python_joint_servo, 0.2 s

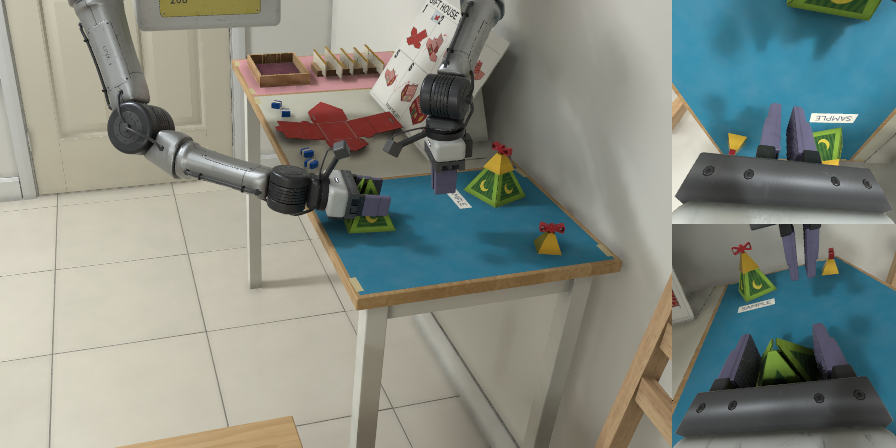R joints 35 -6 -56 61 106 -32 97, 505 243 51, 12 98 -13, 99 -12 0, 61. L joints 95 48 -122 90 88 -64 -57, 553 350 90, 1 10 -100, -99 17 0, 11. Torso joints 333. Camera 1683 -221 739, -82 26 -51, 28 96 4
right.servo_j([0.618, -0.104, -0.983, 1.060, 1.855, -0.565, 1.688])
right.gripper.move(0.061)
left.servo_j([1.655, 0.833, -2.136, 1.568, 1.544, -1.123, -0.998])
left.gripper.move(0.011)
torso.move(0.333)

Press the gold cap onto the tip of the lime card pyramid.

right.servo_j([0.619, -0.104, -0.984, 1.061, 1.855, -0.565, 1.690])
right.gripper.move(0.054)
left.servo_j([1.659, 0.802, -2.168, 1.412, 1.533, -1.134, -1.147])
left.gripper.move(0.030)
